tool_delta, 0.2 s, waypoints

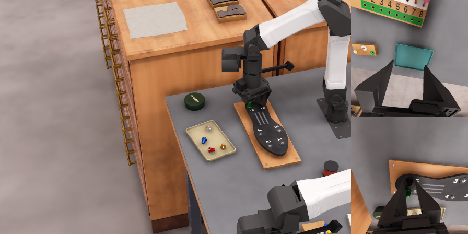R 208 1217 1461, 0 100 1, 50 1 -87, 25. L 207 1160 780, -1 100 4, 20 4 -98, 75. Camera 2048, -4 66 75, 100 6 0

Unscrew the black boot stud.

R499500500500500550500 L500500500
